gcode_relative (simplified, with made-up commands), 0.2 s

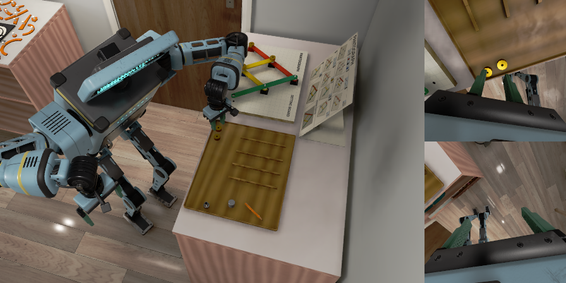R 394 -338 236, 0 0 -100, 0 -100 0, 110. L 390 234 78, 0 1 -100, -21 -98 -1, 38. Base. Camera 994 -493 1239, -39 45 -80, 78 62 -4

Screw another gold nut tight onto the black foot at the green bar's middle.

T2 G91 G1 X4.9 Y-13.1 Z-18.9 A-0.1 B-0.2 C3.6 S37.6
